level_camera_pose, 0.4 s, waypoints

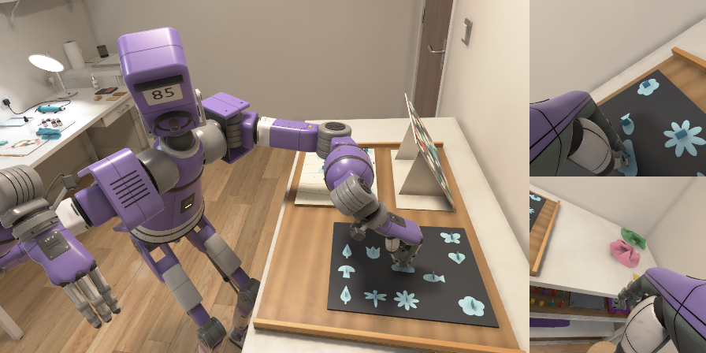R -359 471 398, 0 100 0, 75 0 -67, 96, tips 15 -12 123, 21 106 124, 4 106 125, -13 107 122. L 243 657 569, 7 100 -2, -99 8 12, 0, tips 15 -40 124, 17 -51 126, 7 -44 66, -10 -42 59. Camera 1587, -7 55 83, 99 13 0
R410618350500600500575500433096t500500500i500500500m500500500r500500500 L561664392507600498401508512000t500500500i500500500m500500500r500500500

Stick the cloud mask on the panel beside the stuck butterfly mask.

L559657415506600496411507545000t501493498i500506498r500501500
